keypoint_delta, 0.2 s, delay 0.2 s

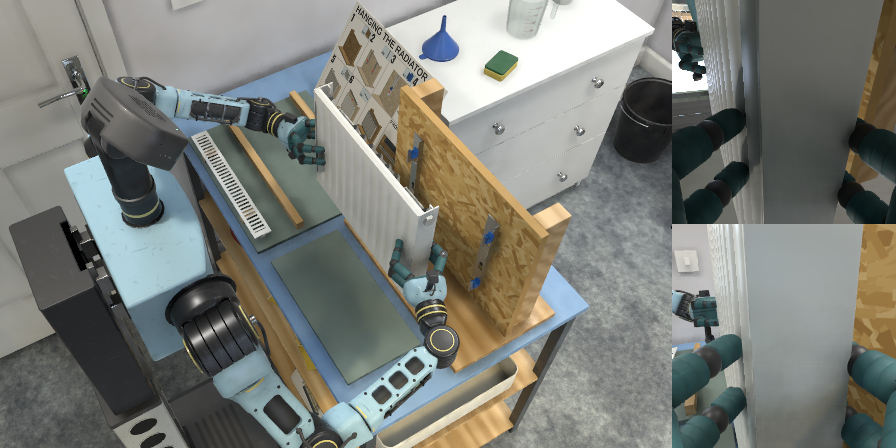R 136 1171 808, -17 -8 98, 98 3 17, 41, tips 18 -30 130, 19 27 130, -19 25 130, -19 -31 130. L -42 1192 1107, 81 -8 -59, 59 4 81, 45, tips 19 31 129, 19 -30 131, -19 -30 131, -19 31 131. Base. Camera 1415, -2 80 60, 100 2 0

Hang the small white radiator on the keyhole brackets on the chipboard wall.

R494497496529502508501502498t500524494i501465485m501470488r501540482 L497496495496499498518501519t500477494i500540482m500540482r500461484 B500405502
